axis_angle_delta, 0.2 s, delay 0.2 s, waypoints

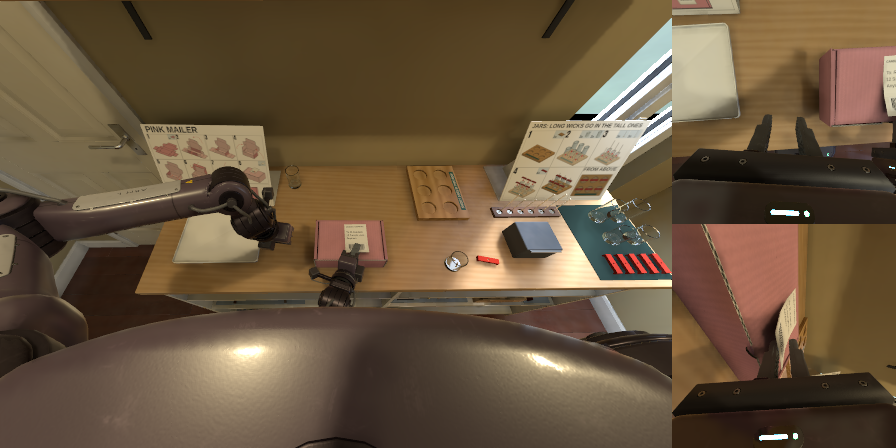R 403 -65 97, 85 -34 -40, 43 0 91, 13. L 408 168 162, 24 -3 -97, -14 -99 0, 32. Base. Head 0 60. Camera 120 2 762, 49 0 -87, 0 -100 0

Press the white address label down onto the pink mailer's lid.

right position: -2.3 0.7 1.0; rotation: -0.13 -0.47 -0.87 0.5
left position: 0.0 0.0 0.0; rotation: -0.68 -0.34 -0.65 0.8
base: 0.0 0.0 0.0
head: 0.1 -0.1
